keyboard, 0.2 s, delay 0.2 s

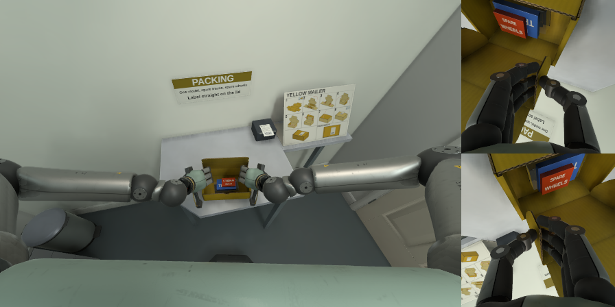R 68 614 362, -28 70 66, -95 -32 -5, 0, tips 0 -10 145, 23 7 147, 0 7 147, -23 7 147. L -109 610 352, 23 71 67, -95 32 -1, 0, tips 0 10 144, 23 -7 146, 0 -7 146, -23 -7 146. Base. Head 1 53. Camera 1565, 0 80 60, 100 0 0

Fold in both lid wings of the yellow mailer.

R> d1 f6 s4 i4 L> a2 f6 s5 i3
